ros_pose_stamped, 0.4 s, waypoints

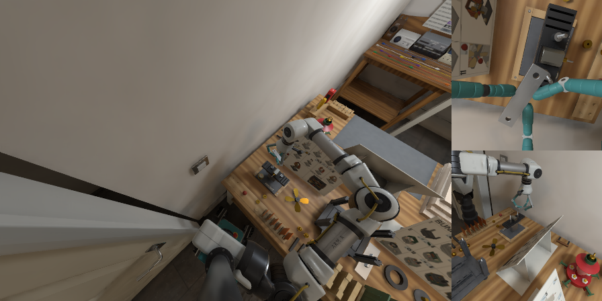R 571 -14 187, -2 -1 -100, -85 52 1, 21, tips 0 -22 167, 11 8 166, -11 8 166. Base. Camera 86 31 1023, 39 26 -88, 54 -84 0
pose: {position: {x: 0.5707, y: -0.0136, z: 0.1869}, orientation: {x: 0.490, y: -0.872, z: 0.000, w: 0.011}}
gripper: {position: 0.0207}
thumb: {thumb_x: 0.0000, thumb_y: -0.0220, thumb_z: 0.1668}
index: {index_x: 0.0113, index_y: 0.0084, index_z: 0.1658}
middle: {middle_x: -0.0114, middle_y: 0.0083, middle_z: 0.1658}
base: {forward: 0.0000, left: 0.0000, turn_left: 0.000}

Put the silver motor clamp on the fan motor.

pose: {position: {x: 0.5154, y: -0.0577, z: 0.1705}, orientation: {x: 0.613, y: -0.790, z: 0.008, w: -0.011}}
gripper: {position: 0.0057}
thumb: {thumb_x: 0.0000, thumb_y: -0.0161, thumb_z: 0.1643}
index: {index_x: 0.0086, index_y: 0.0044, index_z: 0.1639}
middle: {middle_x: -0.0099, middle_y: 0.0047, middle_z: 0.1646}
base: {forward: -0.0001, left: 0.0001, turn_left: 0.000}
